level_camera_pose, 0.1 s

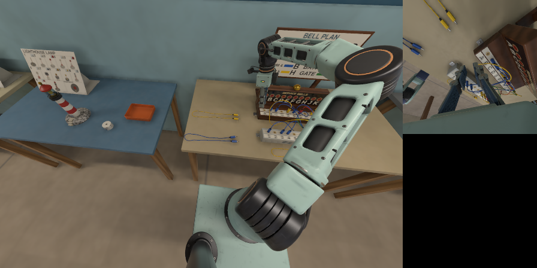R 341 529 555, 24 96 -15, 51 1 86, 22. Base. Camera 688, 0 84 55, 100 0 0
R585632389524596485551501586022 B500500500

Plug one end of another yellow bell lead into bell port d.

R570636394543589486532500595022
